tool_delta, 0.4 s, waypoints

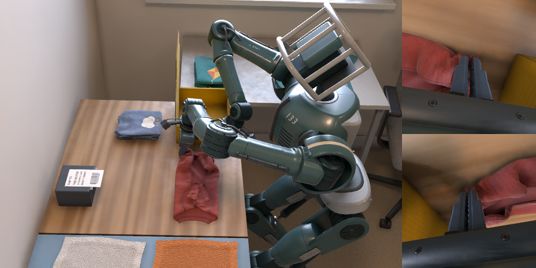R 82 1181 1252, -40 92 1, -1 1 -100, 2. L -33 1178 1254, -18 98 5, 1 -5 100, 5. Base. Camera 1220, 2 66 75, 100 -3 0

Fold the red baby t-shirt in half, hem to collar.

R491510476503500499498 L505491474498500500501 B500500500
